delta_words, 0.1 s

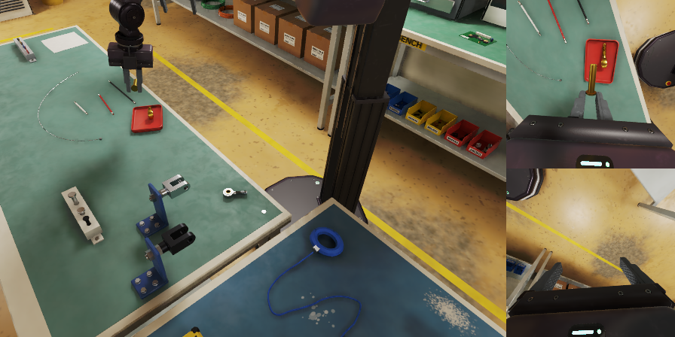R -294 528 1475, 5 95 29, -99 0 16, 110. L -338 534 893, -13 99 -4, 98 14 17, 19. Base. Camera 685, 0 69 72, 100 0 0

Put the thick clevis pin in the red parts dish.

R down 3 away 4 tipaway 0 L left 1 away 4 tipaway 0 close 19
